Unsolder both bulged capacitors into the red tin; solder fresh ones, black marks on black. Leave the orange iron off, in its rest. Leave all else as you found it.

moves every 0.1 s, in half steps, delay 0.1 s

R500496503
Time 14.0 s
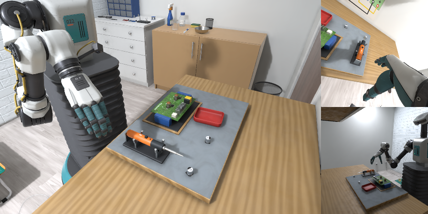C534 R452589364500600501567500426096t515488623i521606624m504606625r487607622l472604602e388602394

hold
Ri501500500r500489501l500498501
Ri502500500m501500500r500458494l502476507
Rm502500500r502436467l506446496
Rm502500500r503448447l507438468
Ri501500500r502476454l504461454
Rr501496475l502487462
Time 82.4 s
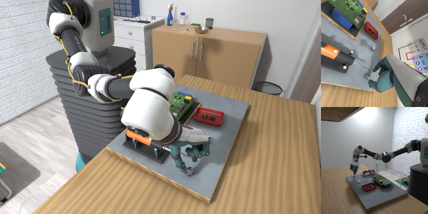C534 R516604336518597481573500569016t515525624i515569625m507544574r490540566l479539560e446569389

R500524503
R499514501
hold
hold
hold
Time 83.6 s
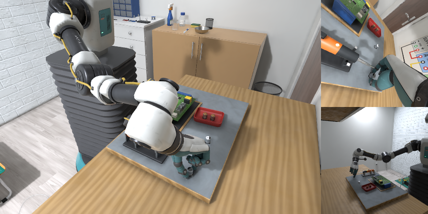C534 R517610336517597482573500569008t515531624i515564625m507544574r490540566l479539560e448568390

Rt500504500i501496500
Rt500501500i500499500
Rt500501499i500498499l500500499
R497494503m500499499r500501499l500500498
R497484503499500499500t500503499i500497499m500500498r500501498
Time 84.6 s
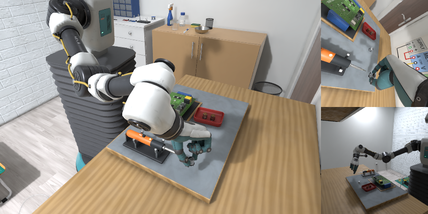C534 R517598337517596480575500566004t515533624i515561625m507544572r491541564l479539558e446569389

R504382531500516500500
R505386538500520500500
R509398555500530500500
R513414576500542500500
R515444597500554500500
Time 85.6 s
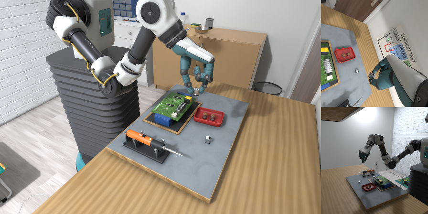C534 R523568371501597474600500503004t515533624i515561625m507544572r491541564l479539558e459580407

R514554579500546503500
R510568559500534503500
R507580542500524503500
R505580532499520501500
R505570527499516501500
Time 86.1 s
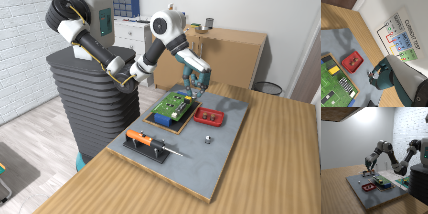C534 R526583386492597476596500471004t515533624i515561625m507544572r491541564l479539558e466591435

R503556523500512500500
R500530514
R499510507
R500498503
hold
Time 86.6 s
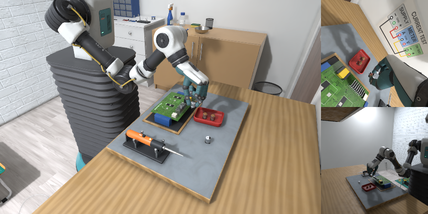C534 R526593390491597476593500465004t515533624i515561625m507544572r491541564l479539558e462597444

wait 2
B499500500
B490501500
Rt501503500l500500499 B475503501
R493492504499500499500 B460506501
B451507502
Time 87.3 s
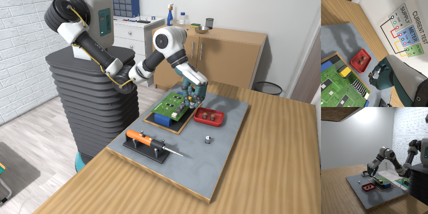C534 R524594391490597477594501465004t515533624i515561625m507544572r491541564l479539558e459597446

B452507501
B461505501
B479503500
hold
hold
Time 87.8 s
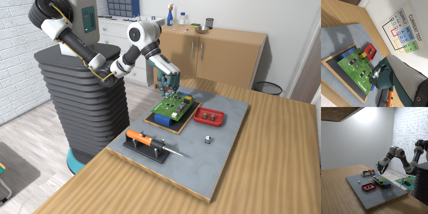C534 R504592404492597476594499465004t515533625i515561625m507544572r491541564l479539557e441597457

hold
hold
hold
hold
hold
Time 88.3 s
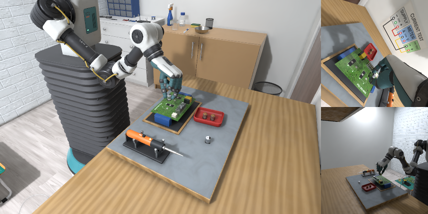C534 R506593403491597476594500465004t515533625i515561625m507544572r491541564l479539557e441597457

hold
hold
hold
R497516503
R499534501
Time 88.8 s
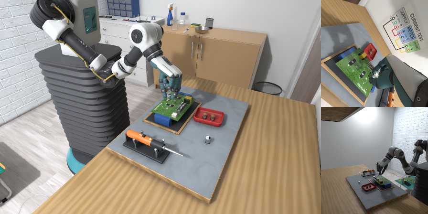C534 R506593403491597476594500465004t515533625i515561625m507544572r491541564l479539557e441597457

R499532501
R499512501
hold
hold
R500496503
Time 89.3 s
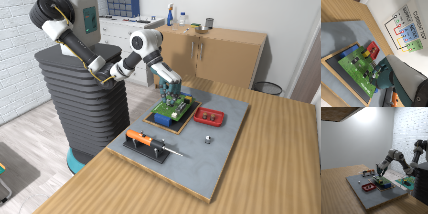C534 R506598403491597476594500465004t515533625i515561625m507544572r491541564l479539557e439599458

R500502503
R500510503
R500514503
R499510501
R499504501
hold
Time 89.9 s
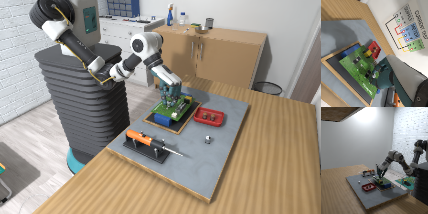C534 R506601403491597476594500465004t515533625i515561625m507544572r491541564l479539557e438600458

hold
hold
Rt500502500i500499500
Rt501500500i500499500
Rt500498500i500502500
Rt500495500i500504500
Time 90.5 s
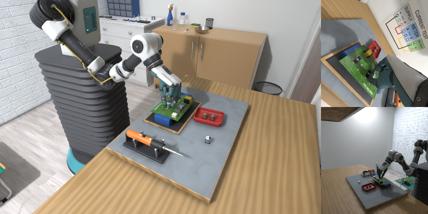C534 R506601403491597476594500465005t515533625i515562626m507544572r491541564l479539557e437601458

Rt500491500i500508500m500500501r500500501l500500501
Ri500506500l500500502
Rt500496499m500500502r500500502
hold
hold
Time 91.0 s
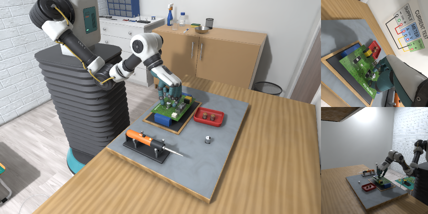C534 R506601402491597476594500465017t515525624i516569625m507544574r491541565l478539559e437601458

hold
R499486504l501500501
R499466504
R511452491494496500500
R532452467487490502500
R552464445480484503500
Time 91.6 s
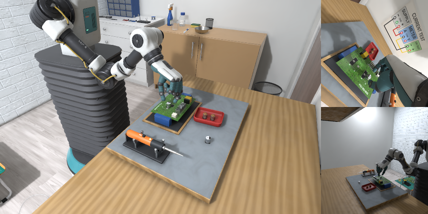C534 R507595401491596474594499467016t515525624i516569625m507544574r491541566l479539560e440599457

R563476433476480505500
R562486435476478505500
R556494440477480503500
R551504446479482502500
R552516448479482502500
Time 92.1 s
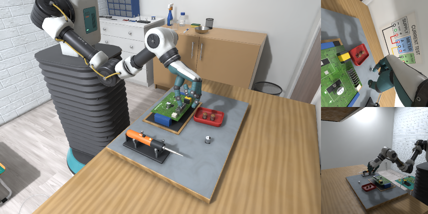C534 R522591385493589456598499482016t515525624i516569625m507544574r491541566l479539560e446590447

R552528445477482503500
R549542448479484502500
R541546456482486502500
R533542465486488500500
R521526478490492499500
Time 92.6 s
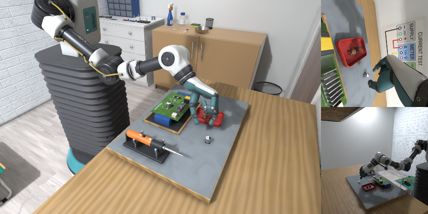C534 R533600372497581442600500495016t515525624i516569625m507544574r491541566l479539560e449584441

R510514490
hold
hold
hold
R500512492
R498528482
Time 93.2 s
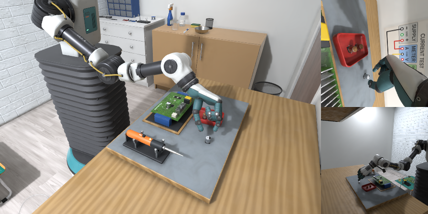C534 R536603369499579439600500497016t515525624i516569625m507544574r491541566l479539560e449583440

R498536479
R498528487
R498516496
hold
hold
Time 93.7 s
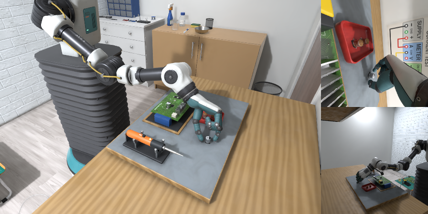C534 R536610365499579439600500497016t515525624i516569625m507544574r491541566l479539560e448583438

hold
R499496504501500501500t500504500i500495500
hold
R499494501
Rt500503500i500495500
R499494501t499503500i500495500
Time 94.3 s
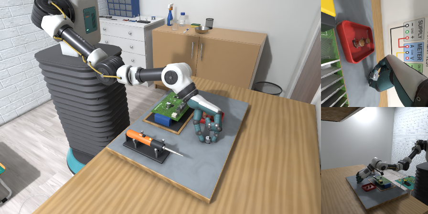C534 R536610366498580440600500497011t516528624i516564625m507544574r491541566l479539560e448583438

Rt499503500i500495500
Rt500503500i501495500
Rt500504500i501495500
Rt500501500i500498499l500500499
Rm500499499r499500499
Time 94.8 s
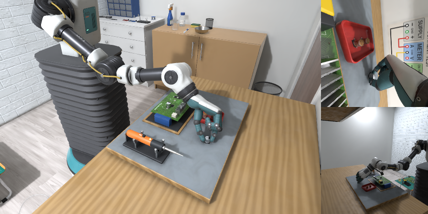C534 R536610366498580440600500497005t515531624i516559626m507544574r491541566l479539560e448583438

R499484501m500499498r499500498l500500498
R497470506497498500500
R491448519497488500500t500503499i500498500
R481436537499476499500
R472424556500460500500
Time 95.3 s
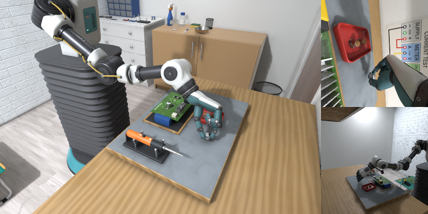C534 R535605367500579439600500500005t515531624i516559625m507543572r490541564l479539558e448583438

R464426570500450500500
R457434580500442500500
R457450583501438501500
R460468578501442501500
R464484570501446501500
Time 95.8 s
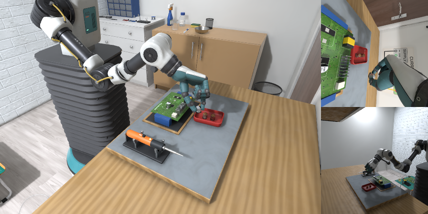C534 R528590383525579444592500540005t515531624i516559626m507543572r490541564l479539558e441591438

R464496568501448501500
R462502572501444501500
R462510575501442501500
R461518579501440501500
R462524575501442501500
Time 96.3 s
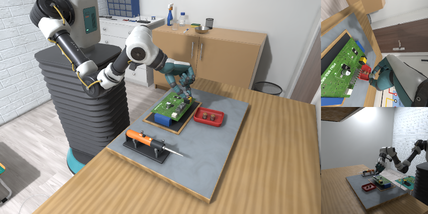C534 R520589400547579460565500576005t515531624i516559626m507543572r490541564l479539558e432597434

R467530570501446501500
R475536553501460501500
R484536534503474500500
R492524517
R496510507500494500500
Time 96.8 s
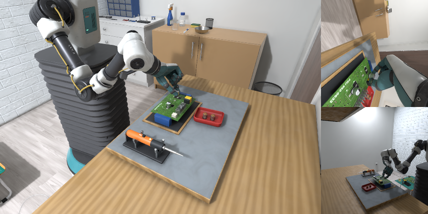C534 R514597415558579480532500595005t515531624i516559626m507543572r490541564l479539558e425601433

R499498504500498500500
hold
R499496501
R499502501
R500510503t501502500m500500499r500500499
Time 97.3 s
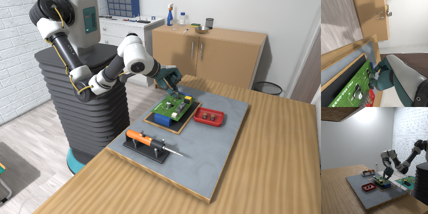C534 R513598416558579482530500595005t515531624i516559626m507543572r490541564l479539558e424601433

R502514504
R500510503
R500504503
hold
hold
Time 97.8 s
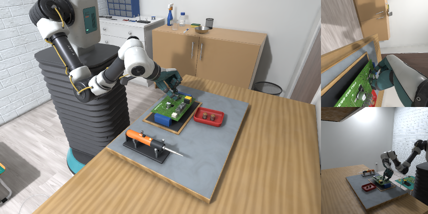C534 R513601416558579482530500595005t515531625i516559626m507543571r490541563l479539558e423602433

hold
Rt500501500i500499500
Rt500500499i500499500
Rt500498500i500502500
Rt500496500i499504500
Rt500492500i499511499m500500501r500500501
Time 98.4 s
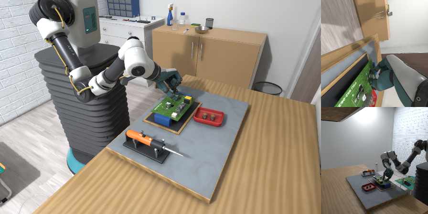C534 R513601416558579482530500595007t515530624i516560626m507543571r490541563l479539558e423602434

Rt500495500i499509499m500500502r500500502l500500501
Rt500498500i500506500l500500502
Ri500501500m499500502r500500502
R497486503
R497468503
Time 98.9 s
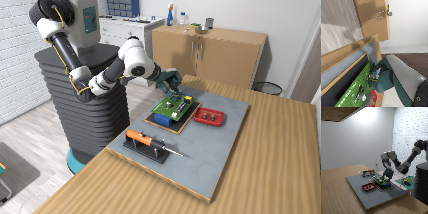C534 R513601416558579482530500595016t515525624i515569625m506543573r490540566l478539559e423602434

R490454505
R479454508
R475466509
R483482509
hold
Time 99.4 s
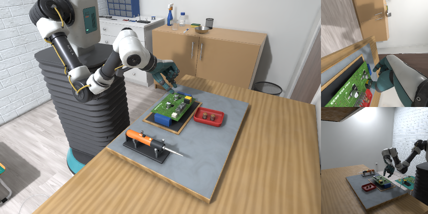C534 R510593417558579482530500595016t515525624i515569625m506543574r490540566l478539560e423601431

hold
hold
hold
Rt500496501i500505502m500500505
R499496501t500485502i501516502m499505523
Rt500472501i504528501m498529544
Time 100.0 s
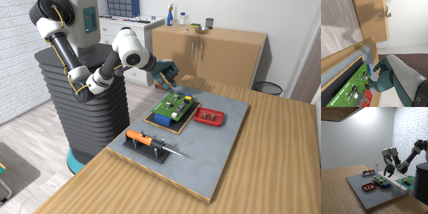C534 R510593417558579482530500595017t515524625i515570626m506543575r490540566l478539560e423601431

Rt500469498i508530497m499552544
Rt500477497m500553528
Rt500488497i505510497m502538508
Ri502506498m502519500
hold
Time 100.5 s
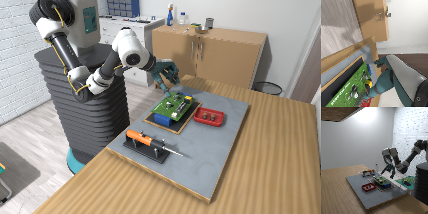C534 R510593417558579482530500595095t515490624i523601626m505598626r490540566l478539560e423601431

Rm500503500
R497494500t500505501i500496500m500493500
R491490483500504500500t500511501i500490500m500487500
R483484459500506503500t500515501m500488500
R473480433502508504500t500513500m500487500
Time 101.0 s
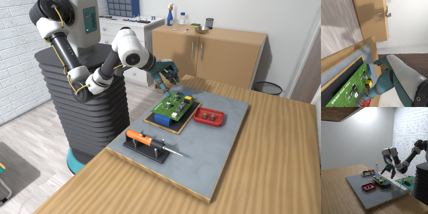C534 R510593417558579482530500595095t515491624i523599626m506602625r490540566l478539560e422601429

R467476416502510504500t500512500i501493499m500487500
R461480408502512504500t500513500i501489500m500488500
R461484408502510504500t500513500i500489500m500488500
R464488413502510504500t500511500i500489500m500489500
R465492420502510504500t500503500i500490500m500495500
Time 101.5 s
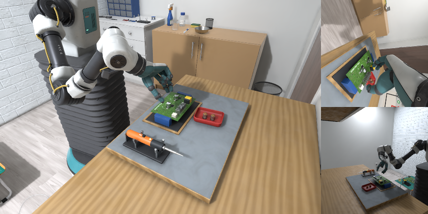C534 R501589396553582478538500592053t515514624i524583626m506581625r490540566l478539560e411592411

R468496423502510504500t500502500i500495500m500496500
R467498419502510504500t500502500i500496500
R467502419502510504500t500499500i500499500m500501500
R465504420502510504500t501508499i499494499m500496499r500500499l500500499
R468508426500508503500t500502500i500499500m500499500r500499500l501500500
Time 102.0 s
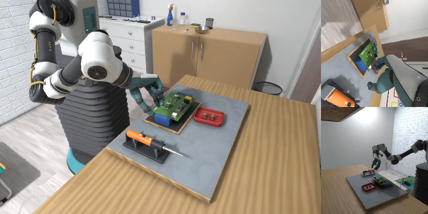C534 R493589376548584476546499589039t515519624i524573626m506573625r490540566l478539560e401583400

R470512430500508503500t501509498i500495499m500495499r500500499l501500499
R476520441500508503500t500498500i500502500m500501500r500500501l500500501
R480528454500506503500i500502500
R488536475t499496501m500502501
R494540492
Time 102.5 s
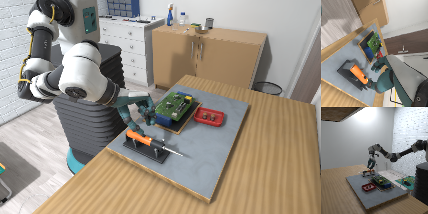C534 R487593359545585474551500586034t515523624i523571625m506572624r490540566l478539560e397578396

R499538501l501500500
R499532504
R499518504
hold
hold
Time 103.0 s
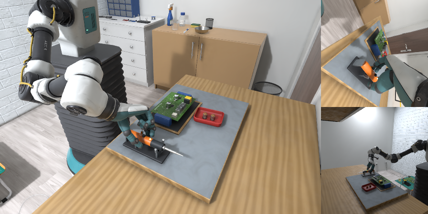C534 R486602358544586473552500586037t515521624i524572625m506572625r490540566l479539560e396580398

hold
Rt501513500i498494501m498492500
hold
Ri498493500m498491500
Rt501506500i499494499
Rt501507499m500494499
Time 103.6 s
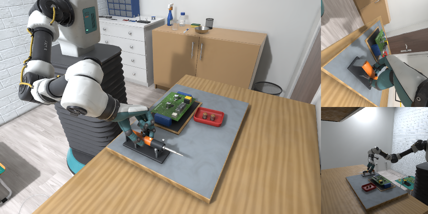C534 R486602358544586473552500586020t516531625i522567626m504566626r490540566l479539560e396581398

Rt501510498i499492499m500492498
Rt501513497i499491499m500491498
Rt501515496i499490499m501490497
Rt500517495i500488497m501490496
Ri500489497m501490495
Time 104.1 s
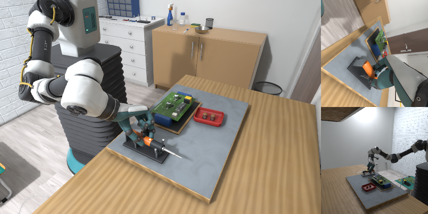C534 R486602358544586473552500586017t516531625i521564627m503562626r490540566l479539560e396581398

hold
hold
R501476501
R500452503501500501500
R499428516506502503500
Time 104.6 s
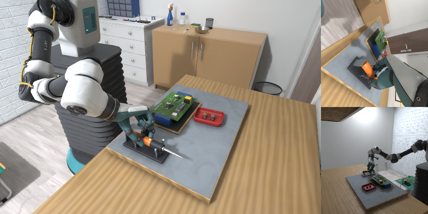C534 R486602358544586473552500586017t516530626i521563627m504561626r490540566l479539560e397580397

R492422534514502505500
R486436558523502511500
R480454577530504515500
R478468587534504516500
R476470590537504516500
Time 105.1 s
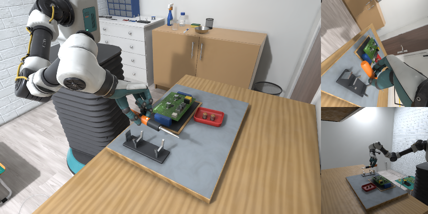C534 R484588367538591484553492584017t516530626i521563627m504561625r490540566l479539560e396576395

R477470588537504516500
R477472588537504519500
R477472588536502517500
R477472588536502517500
R480474591536504515500
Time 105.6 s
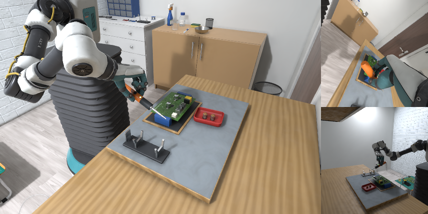C534 R478582390524596512559476577017t516530626i521563627m504561625r490540566l479539560e390575393

R486478591534504516500
R499492579523502511500
R513502559511500505500
R514504535
hold
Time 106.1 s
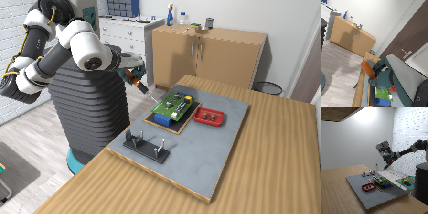C534 R476579409515593533563466570017t516530626i521563627m504561625r490540566l479539560e387577395

hold
R499496501
hold
R506502503501500499500
R511512503503496500500
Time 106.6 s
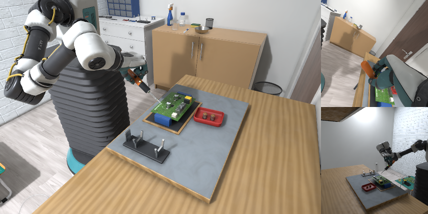C534 R477579411515593533563465569017t516530626i521563627m504561625r490540566l479539560e388578395

R517520502504494498500
R520522502504494498500
R518520501504496498500
R511514500
R504508501
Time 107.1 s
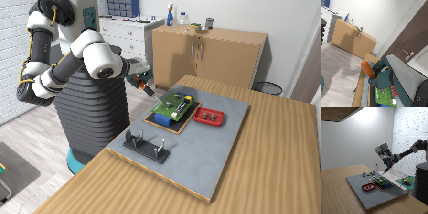C534 R481584411514592537560462570017t516530626i521563626m504561625r490540566l479539560e394583399

R500504503
R499502501
R499500501
hold
hold
